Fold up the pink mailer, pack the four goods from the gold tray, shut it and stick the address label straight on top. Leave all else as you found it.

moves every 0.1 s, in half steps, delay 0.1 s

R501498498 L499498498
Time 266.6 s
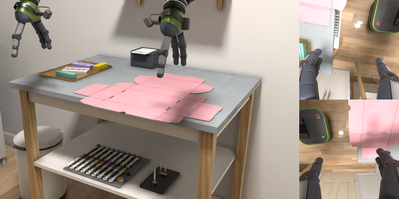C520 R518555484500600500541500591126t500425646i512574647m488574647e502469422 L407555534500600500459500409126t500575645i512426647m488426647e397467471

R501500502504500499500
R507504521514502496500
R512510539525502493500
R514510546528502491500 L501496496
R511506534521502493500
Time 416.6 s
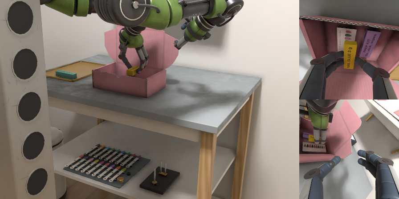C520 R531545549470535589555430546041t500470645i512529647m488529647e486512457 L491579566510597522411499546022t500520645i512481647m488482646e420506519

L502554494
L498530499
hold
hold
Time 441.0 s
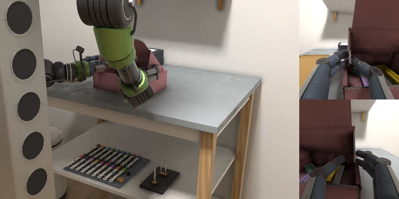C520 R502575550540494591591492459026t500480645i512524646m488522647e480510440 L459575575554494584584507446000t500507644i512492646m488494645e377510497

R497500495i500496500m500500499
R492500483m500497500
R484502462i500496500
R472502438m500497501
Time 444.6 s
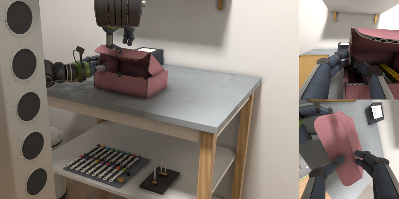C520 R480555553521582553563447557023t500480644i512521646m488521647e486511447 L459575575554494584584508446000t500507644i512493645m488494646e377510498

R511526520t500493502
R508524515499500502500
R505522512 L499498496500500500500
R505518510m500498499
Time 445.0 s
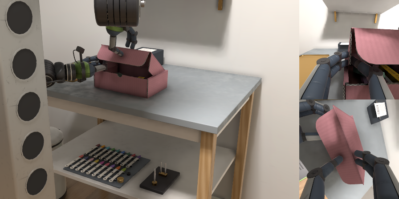C520 R482558556518584552564450559029t500476645i512521646m488522647e485512451 L459575575554494584584507446000t500507644i512493645m488494646e377510497

R504514509t500503499i500497499m500495498
Rt500508498i500495499m500492498
Rt500512497i500492498m500490498
R501506502t500513496i500493498m500489498
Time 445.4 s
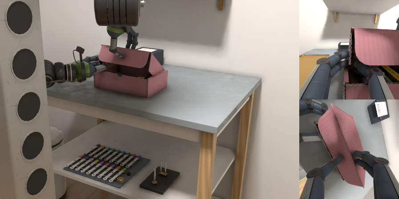C520 R483559557518584552564450559027t500476645i512518646m488522646e485512453 L459575575554494584584507447000t500507644i512493645m488494646e377510498

hold
Rt500506498i500498499m500492498
Rt500501500i500502500m500495499
Rt500500501i500501500m500496499 Lt500482490i500514494m500519490
R500504494t500501500m500498500 Lt500493497i500505498m500508497
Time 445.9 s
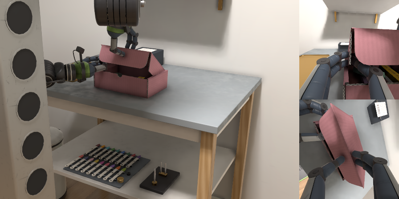C520 R483559557518584552564450559021t500481644i512516645m488521646e485512453 L459575575554494584584507447000t500507644i512493645m488494646e377510498

R498500487502500499500t500499500m500501500 Lt500501500i500499500m500499500
R497496482 Lt500502500i500498500m500498500
R495494480 L499498496t500503500i500497500m500497500
R496494484t500499500 L490500483t500503500i500496500m500496500
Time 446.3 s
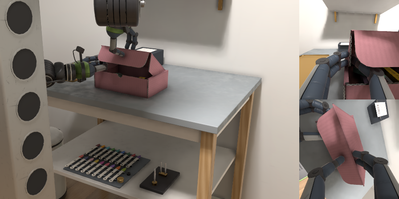C520 R482559555519583552563449558023t500480644i512517645m488524646e485512451 L459575575554494584584507446002t500510645i512491646m488492646e377510497

R497496489 L478502467t500512500i500489500m500488500
L464502444494500505500t500520501i500481501m500480501
L452502428487500509500i500483501
L448500420477500514500m500488500
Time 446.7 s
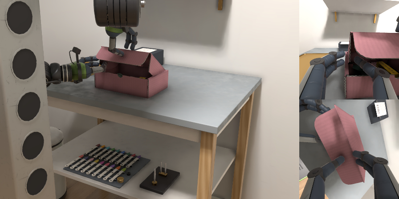C520 R482558554519583552563449558022t500480643i512517645m488523646e485511449 L456575569554496584584507446029t500524645i512478646m488478647e374510495

Rt500498501 L448496420470500516500
L453470426459506511500
L455438431453512505500t500501500
Rm500499500 L466404459449512498500i500499500
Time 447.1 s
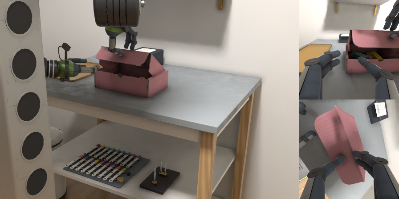C520 R482558554519583553563449558023t500480644i512517645m488523646e485511449 L448574557555515582583504444044t500531645i512471647m488470647e359504486

L482380499454504493500
L499376548460498493500
L512386587468494495500
L525410615475494501500
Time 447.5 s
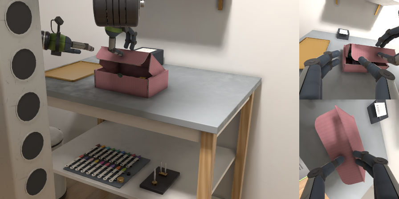C520 R482558554519583553563449558023t500480644i512517645m488522646e485511449 L446556557558532575581487443044t500531645i512470647m488470647e356495466

L541442633478496510500
L564472631480502519500
Rt500499500 L590500620478512527500
L613522599473520534500
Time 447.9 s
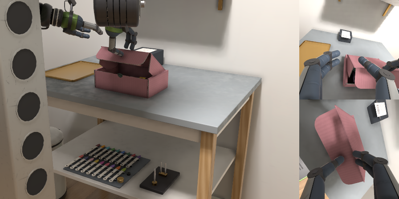C520 R482558554519583553563449558023t500479644i512517645m488522646e485511449 L453547577555544571582485445045t500531645i512470647m488470647e369501470

L628540577467528541500
L633560559458530550500
L630578548449530560500
L621590541441522566500
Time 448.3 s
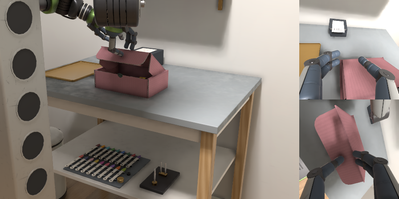C520 R482558554519583552563449558023t500479644i512517645m488522646e485511449 L472555589552567553576491436045t500531645i512470647m488470647e380510496

L613598535437512567500
L601594525440500564500
L588582511446492555500
L578570498454488549500
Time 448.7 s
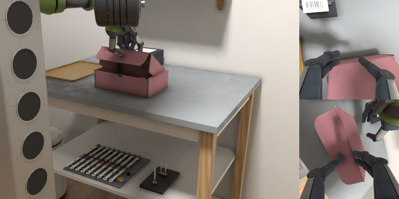C520 R482558554519583552563449558023t500479644i512517645m488522646e485511449 L490571594526594523574496433045t500531645i512470647m488470647e403509526

L566560488462486543500
Rt500500501 L545540488475490530500
Rt500501500 L524522490
hold
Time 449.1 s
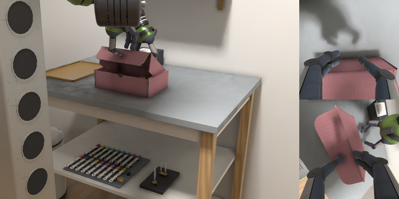C520 R482558554519583553563449558023t500479644i512517645m488522646e485511449 L500581593503600504579500438045t500531645i512470647m488470647e424497544

hold
L499498498
hold
hold
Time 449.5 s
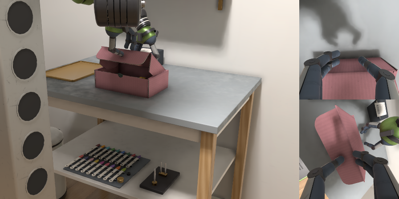C520 R482558554519583553563449558022t500480644i512517645m488522646e485511449 L500581593502600503579501439045t500531645i512470647m488470647e427495546

Rt500497500i500502500m500501500 L490506483500498500500
R502502501 L482512468
R507506506 L480512463
R511512512501500498500t500497501 L485506473
R512516516504500495500
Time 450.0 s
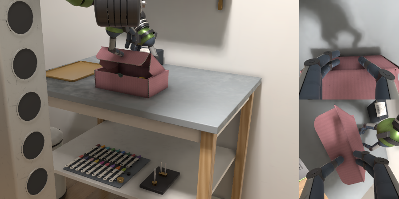C520 R482558554519583553563449558025t500478643i512518645m488523646e485511449 L498583589502600503579501439045t500531645i512470647m488470647e424498542

R512520516506500493500
R508520515509500490500t500501500
R505520510512500489500
R501522504512500487500t500502500
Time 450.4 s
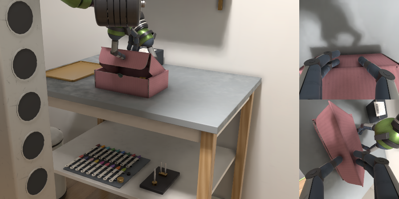C520 R484561557521581554562446557028t500475644i512519645m488523646e485511450 L498583588502600503580500439045t500531645i512470647m488470647e423499541

R500524500512500487500t500502500 Lt500501500
R499526498509500490500t500502500
R497528495509500492500t500502500
R496530493506500493500t500502500
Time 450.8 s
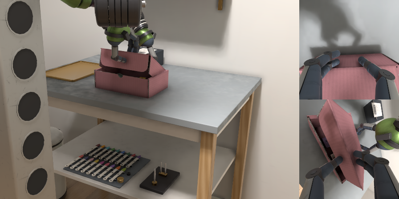C520 R484564557525577559558439554027t500476644i512519645m488524646e485511448 L498583588502600503580500439045t500531645i512470647m488469647e423499541

R494532492t500502500
R496530493503500497500t500503500
R497526495
R499520496
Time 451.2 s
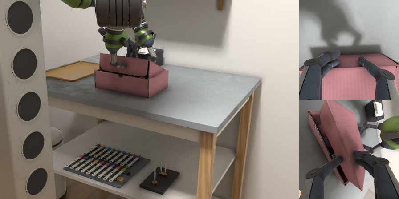C520 R483569556527575561557436553027t500477644i512519645m488525646e486511445 L498583588502600503580500439045t500531645i512470647m488469647e423499541

Rm500498500
R500506500
hold
Ri500499500m500497500 Lt500502501
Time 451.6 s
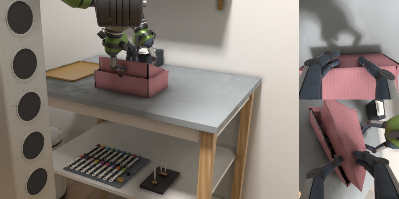C520 R483571555528574561556436552028t500477644i512519645m488525646e486511445 L498583588502600503580500439045t500531645i512470647m488469647e423499541

Rt500504500
R492502498496502505500t500504500
R477506493487502515500t500505499m500497499
R469508491478500525500m500496499 Lt500501500
R474512490469500535500
R481516493469500537500m500493499
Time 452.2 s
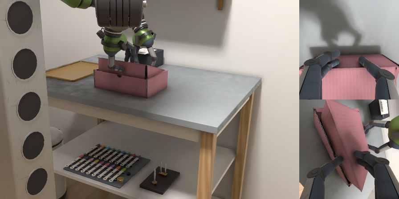C520 R481572554524579557560442555029t500477645i512520646m488527647e486511447 L498583588502600503579500439046t500533646i512470647m488469647e423499541

R490522491472500531500t500503498 Lt500499500
R492524491479500523500t500501499m500492499
R494526492t500499500m500492498
R496524493t500497501
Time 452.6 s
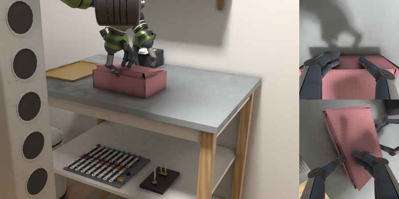C520 R479575553509589544568462562023t500482643i512518645m488525647e485512453 L498583588502600503579501439046t500532646i512470647m488469647e423499541

R497522495
R499514498 L499498498
R499508498
R499504498
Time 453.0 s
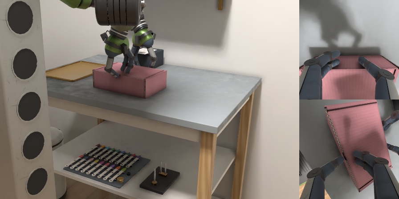C520 R478578552507591542569465563024t500479644i512518645m488522646e485512455 L497583588502600503579501439045t500532646i512470647m488469647e423499541

Rm500497500
Rm500498500
hold
R499498498t500498500i500502500m500500499 L500496500t500495499i500504500m500504500
R499488498m500501500 L504484509t500494499i500505500m500505500
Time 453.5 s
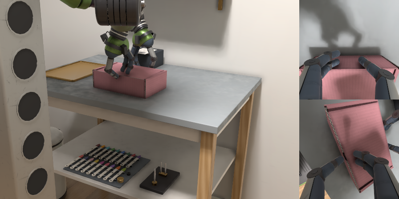C520 R478579552507591542569465563024t500479644i512518645m488522646e485512454 L497583588502600503579501439045t500532646i512470647m488469647e423499541

R504474499499504502500 L508474521504502499500t500494500i500505500m500505500
R526468503496524507500t500498501i500504501m500503501 L502478542526514495500t500495500i500505500m500505500
R550472506490548514500t500497501i500505501m500503501 L493492560552528492500t500496500i500505500m500505500
R571476508486566519500i500505501m500503501 L481502572571540491500t500499500i500501500m500501500
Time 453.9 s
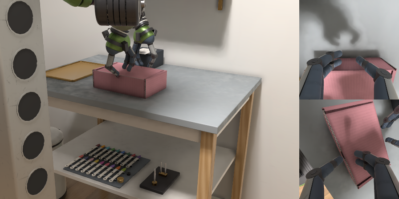C520 R480575552508591540574468560029t500476644i512521646m488523646e485512454 L498580592503600509577504437032t500525646i512476647m488475646e423499542

R580478511484574520500t500497501 L478502577583546495500t500494498i500505499m500504499
R583480509484578520500 L474498576585550500500t500499500i500502500m500502500
R583480509484578520500m500501500 L473494573586552506500t500495499i500504499m500504499
R585480510484578520500i500501500 L471490571584552512500t500492497i500507498m500507498
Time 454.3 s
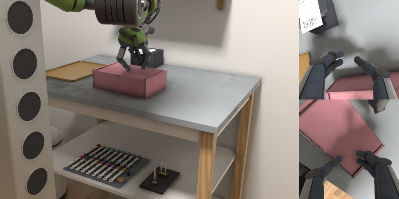C520 R493572554511595528594481528035t500473645i512525646m488525647e485512458 L495581605513586549560532427025t500521645i512480646m488479646e417503535

R585480510484578520500 L472488567582552518500t500501500i500499500m500500501
R586480510484578520500 L472484561581552523500t500504501m500498501
R585480508482578520500 L473482557580554527500
R587480509484578520500 L472480552578554533500
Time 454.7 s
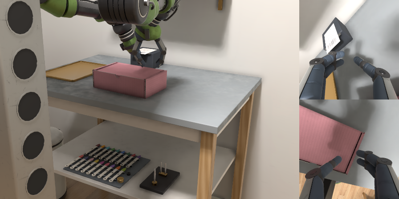C520 R506570555509599514599493487035t500473645i512526646m488526647e488511463 L491578617524560577535568436024t500521645i512480646m488480646e411506530

R581482507484574518500 L469480549577552537500
R558486507488556513500 L468480545576552541500
L470484537570548539500
R510496501 L479490523549536531500
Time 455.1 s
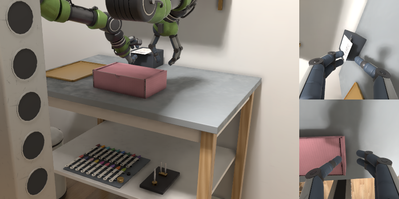C520 R518567557502600504587500451036t500473645i512526646m488526647e492510469 L487575625540531586503594465026t500522645i512479646m488479646e407508528

L488494511529520517500
L495496503
hold
hold
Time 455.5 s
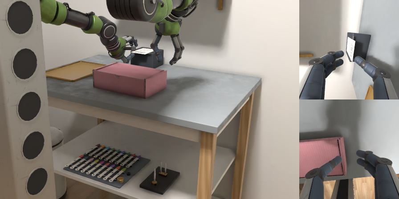C520 R519567557502600503586500449036t500473645i512526646m488526647e492510470 L485574628548521585490598482026t500522645i512479646m488479646e406508527

hold
R499498498 L510516517
L522530538
L529534552
L529526552
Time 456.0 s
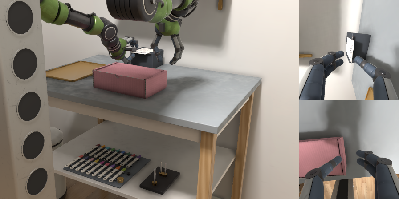C520 R519567557502600503586500449036t500473645i512526646m488526647e492510470 L486575630548521586490598482026t500522645i512479646m488479646e408507530

L522514540
L515504527
hold
hold
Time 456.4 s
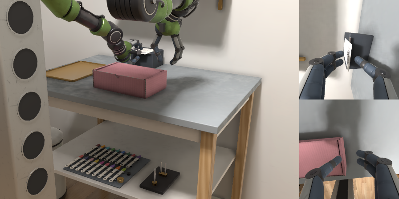C520 R519567557502600503586500449036t500473645i512526646m488526647e492510470 L491579637548521586490598482026t500522645i512479646m488479646e417501540

hold
hold
hold
Lt500497500i500503500m500504500
Lt500496500i500504500m500505500
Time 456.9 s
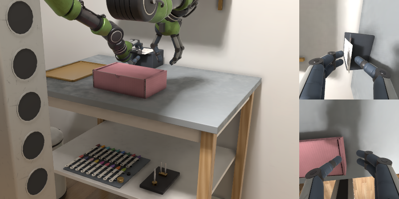C520 R519567557502600503586500449036t500473645i512526646m488526647e492510470 L491579638547521585490598482026t500522645i512479646m488479646e418501541

hold
Lt500496500i500504500m500505500
Lt500496500i500504500m500505500
Lt500496500i500504500m500505500
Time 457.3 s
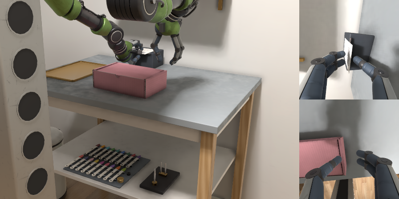C520 R519567557502600503586500449036t500473645i512526646m488526647e492510470 L491579638548521585490598482018t500518645i512483646m488484646e418501541

Lt500496500i500504500m500505500
Lt500496500i500504500m500505500
Lt500496500i500504500m500505500
Lt500496500i500504500m500505500
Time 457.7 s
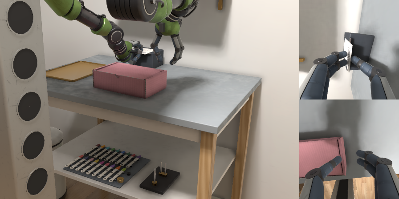C520 R519567557502600503586500449036t500473645i512526646m488526647e492510470 L491579638548521585490598482008t500513645i512487646m488490647e418501541

Lt500496500i500504500m500505500
Lt500496500i500504500
Lt500496500i500504500m500501499
Lt500499500i500501500m500503499
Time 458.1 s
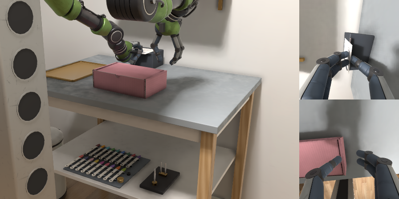C520 R519567557502600503586500449036t500473645i512526646m488526647e492510470 L491579638548521585490598482000t500509645i512492646m488494647e418501541

Lt500496497i500503498m500506497
Lt500492496i500505497m500510496
Lt500490495i500506497
hold
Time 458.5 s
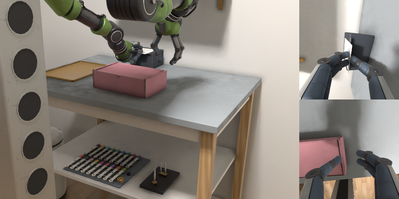C520 R519567557502600503586500449036t500473645i512526646m488526647e492510470 L491579638548521585490598482000t500508645i512494646m488494647e418501541

hold
hold
Lm500510496
L497498497t500492496
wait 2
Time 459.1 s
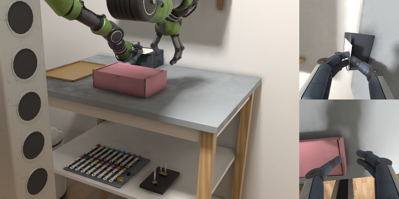C520 R519567557502600503586500449036t500473645i512526646m488526647e492510470 L491579638547521586490598482000t500508645i512494646m488494647e418501541

hold
L497494497
L497486497
L498470499
L498456499
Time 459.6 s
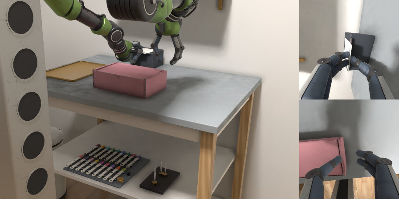C520 R519567557502600503586500449036t500473645i512526646m488526647e492510470 L491578638548521585490598482000t500508644i512494646m488495647e417501541

L500436500
L500426500
L498418493
L493420488
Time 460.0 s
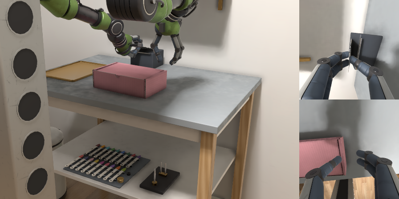C520 R519567557502600503586500449036t500473645i512526646m488526647e492510470 L491570638547521585490598482000t500507644i512494646m488496646e413504536

L492440485
hold
hold
hold
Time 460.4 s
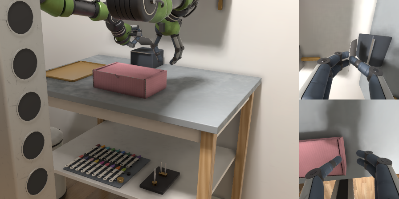C520 R519567557502600503586500449036t500473645i512526646m488526647e492510470 L490560637547521585490598481000t500507644i512494646m488496646e409507531

hold
hold
hold
L496500455501498498500
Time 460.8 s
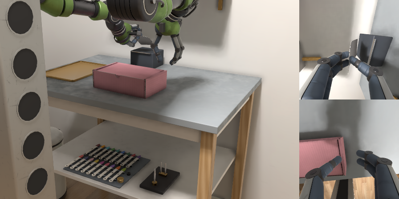C520 R519567557502600503586500449036t500473645i512526646m488526647e492510470 L490560637547521585490598482000t500507644i512494646m488496646e409507531

L494502413501496498500
L491504374
L490502362501496498500
L489500359
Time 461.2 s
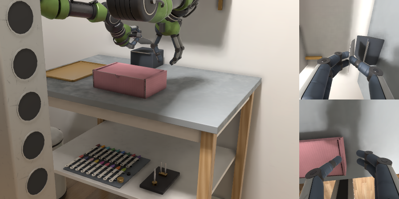C520 R519567557502600503586500449036t500473645i512526646m488526647e492510470 L490561627546521586491598481000t500507644i512494646m488496646e404509524

L489502359500498500500
L489502359
L489502359
L488500361500502500500
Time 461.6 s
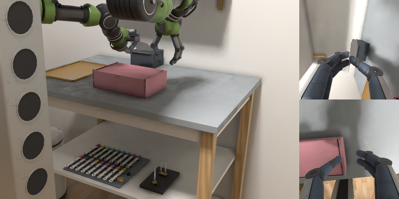C520 R519567557502600503586500449036t500473645i512526646m488526647e492510470 L488561604545521587491598481000t500507644i512494646m488496646e394511513

L488500361500504500500
L488500361502506501500
L489500359502508501500
L489498359502508501500
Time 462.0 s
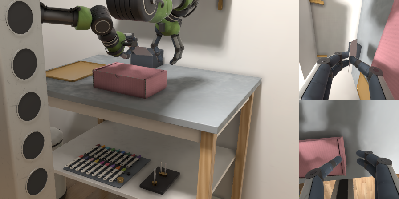C520 R519567557502600503586500449036t500473645i512526646m488526647e492510470 L487561582546521586490598481000t500507644i512494646m488496646e384512507

R495500503 L486500367502508501500
R477502514 L489510403
R454506528 L493522444500504500500
R438510540 L495536476493502504500
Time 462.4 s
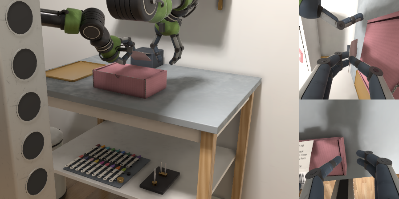C520 R518567557502600503586500449036t500473645i512526646m488526647e492510470 L485561561549521584489598482000t500507644i512494646m488496646e376511508

R430512546 L495544488485502508500
R428512548 L495544490478500512500
R426510547 L493540488472500517500
R426510547 L493532490470500518500
